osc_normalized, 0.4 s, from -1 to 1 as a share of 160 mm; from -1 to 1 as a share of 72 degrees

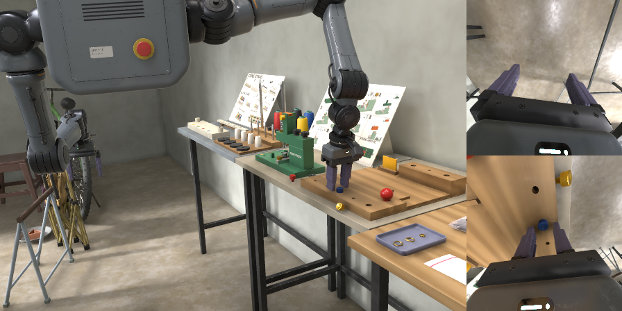R -39 -551 846, 14 3 -99, -24 97 0, 36. L 469 221 821, 0 0 -100, 0 100 0, 94. Base. Camera -1126 -71 1268, 95 -16 -26, -19 -98 -7

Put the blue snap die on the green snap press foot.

[-0.002, 0.005, -0.031, 0.000, 0.000, 0.000, 0.23, 0.000, 0.000, 0.000, 0.000, 0.000, 0.000, -1.00, 0.000, 0.000, 0.000]
